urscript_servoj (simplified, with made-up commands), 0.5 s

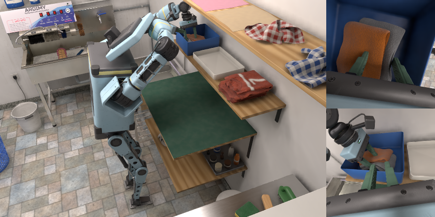R joints 140 2 -92 93 -112 73 83, 469 130 1383, 85 27 -45, 30 -95 0, 21. L joints 117 30 -79 59 106 -100 -55, 569 206 1286, 9 -31 -95, -100 0 -10, 57. Torso joints 510. Base. Camera -72 -1412 2092, 19 75 -64, 96 -29 -5
right: servoj([2.4387, 0.0334, -1.6043, 1.6174, -1.9589, 1.2737, 1.4513])
right: rq_move(207)
left: servoj([2.0477, 0.5176, -1.3799, 1.0341, 1.8529, -1.7517, -0.9588])
left: rq_move(123)
set_torso([0.510])
set_base([0.000, 0.000, 0.0000])

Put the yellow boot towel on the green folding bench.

right: servoj([2.4384, 0.0325, -1.6048, 1.6169, -1.9590, 1.2738, 1.4516])
left: servoj([2.0705, 0.5575, -1.3555, 1.1147, 1.8261, -1.7169, -0.9333])
set_base([0.000, 0.000, 0.0001])
